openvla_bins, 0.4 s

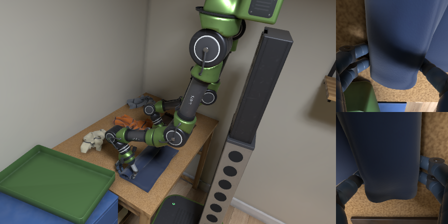R -62 194 1424, -8 86 51, -87 -31 39, 62, tips 0 -40 146, 12 39 147, -12 39 147. L -215 323 1181, -8 86 50, 87 31 -39, 62, tips 0 40 146, 12 -39 147, -12 -39 147. Base. Camera 939, 13 -84 -52

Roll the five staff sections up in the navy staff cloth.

127 129 125 128 128 128 171 128 118 127 128 137 128 128 138 128 131 126 129 133 125 138 171 128 138 128 128 119 129 128 118 128 128 128 128
